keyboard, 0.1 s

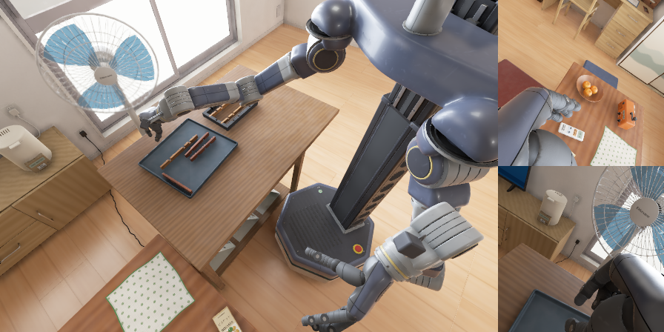R -364 627 569, -24 97 -6, -81 -16 56, 7, tips 15 31 125, 16 63 125, 7 44 75, -10 40 66, -21 39 59. L 88 509 76, -82 50 26, 12 -31 95, 96, tips 15 12 123, 21 -106 124, 4 -106 125, -13 -107 122, -28 -104 102. Base. Camera 815, -4 82 57, 100 5 0

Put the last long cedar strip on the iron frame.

R> d4 f11 w9 i1 l2 x1
